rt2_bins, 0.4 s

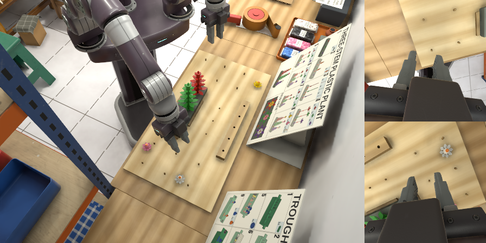R 608 -67 123, 31 12 -94, 35 -94 -1, 32. L 269 242 133, 14 2 -99, 19 -98 0, 32. Camera 937 -208 873, -46 21 -87, 43 90 -1

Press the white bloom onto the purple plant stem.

0 167 102 94 130 120 89 168 128 128 128 128 128 128 167
